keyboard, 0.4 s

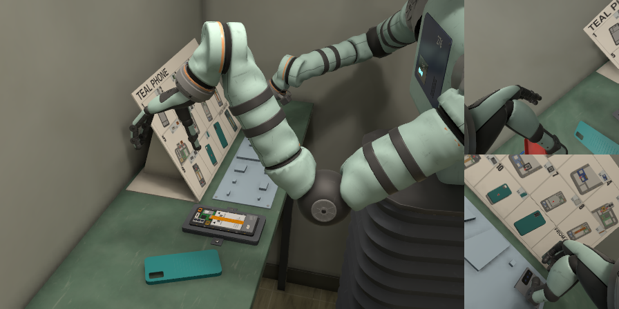R 72 649 1257, 1 100 0, -96 1 27, 19, tips 14 18 90, 14 61 92, 5 36 62. L -105 411 730, 0 100 0, 99 0 -11, 81, tips 13 10 103, 18 -89 104, 3 -90 105. Base. Camera 695, 1 51 86, 100 -1 0

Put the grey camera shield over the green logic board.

R> f1 w4
